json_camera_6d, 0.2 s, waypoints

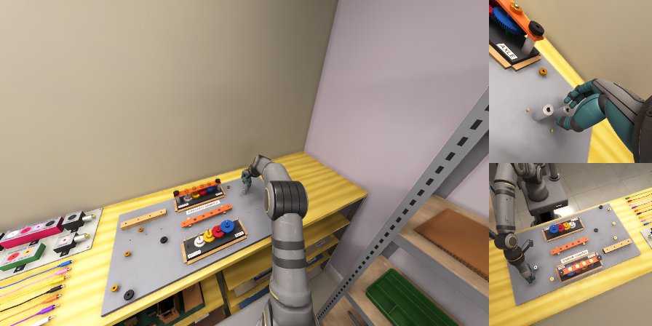R 13 110 859, 0 83 55, -44 -50 75, 27, tips 13 20 105, 20 59 105, 5 59 105. Base. Camera 624, 0 -83 -55
{"arm": {"position": [0.013, 0.110, 0.859], "rotation": [-0.896, 0.243, -0.371, -0.444, -0.496, 0.746], "gripper": 0.027, "thumb": [0.013, 0.020, 0.105], "index": [0.020, 0.059, 0.105], "middle": [0.005, 0.059, 0.105]}, "base": [0.000, 0.000, 0.000]}

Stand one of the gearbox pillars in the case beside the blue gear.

{"arm": {"position": [0.014, 0.111, 0.860], "rotation": [-0.896, 0.243, -0.371, -0.443, -0.497, 0.746], "gripper": 0.026, "thumb": [0.013, 0.022, 0.105], "index": [0.020, 0.058, 0.105], "middle": [0.005, 0.058, 0.105]}, "base": [0.000, 0.000, 0.000]}
